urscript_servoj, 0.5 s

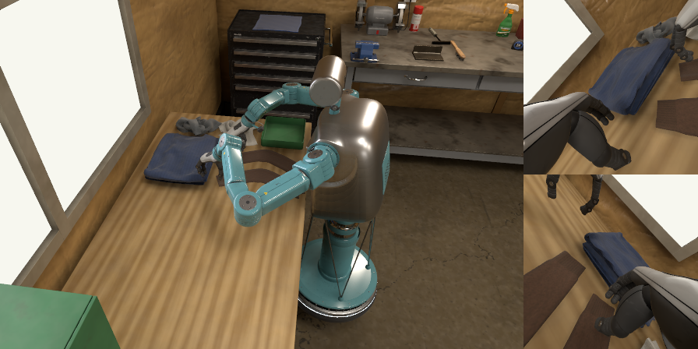R joints 90 22 -78 106 52 -77 52, 534 5 896, -1 0 -100, 87 50 -1, 37, tips 15 21 124, 21 73 125, 4 73 125. L joints 82 61 -60 123 59 -84 52, 526 253 940, -1 0 -100, -100 8 1, 60, tips 15 -9 124, 21 -84 125, 4 -84 126. Torso joints 210. Base. Camera -115 1339 1979, 28 -72 -64, -93 -37 1
servoj([1.5679, 0.3857, -1.3579, 1.8416, 0.9086, -1.3430, 0.9098]) # right
rq_move(155) # right
set_thumb([0.015, 0.021, 0.124]) # right
set_index([0.021, 0.073, 0.125]) # right
set_middle([0.004, 0.073, 0.125]) # right
servoj([1.4379, 1.0584, -1.0408, 2.1418, 1.0332, -1.4596, 0.9104]) # left
rq_move(96) # left
set_thumb([0.015, -0.009, 0.124]) # left
set_index([0.021, -0.084, 0.125]) # left
set_middle([0.004, -0.084, 0.126]) # left
set_torso([0.210])
set_base([0.000, 0.000, 0.0000])

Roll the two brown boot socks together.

servoj([1.5663, 0.3848, -1.3587, 1.8346, 0.9087, -1.3385, 0.9056]) # right
servoj([1.4367, 1.0550, -1.0428, 2.1351, 1.0306, -1.4573, 0.9078]) # left
set_index([0.021, -0.083, 0.126]) # left
set_middle([0.004, -0.085, 0.125]) # left
set_base([-0.088, -0.077, 0.1811])
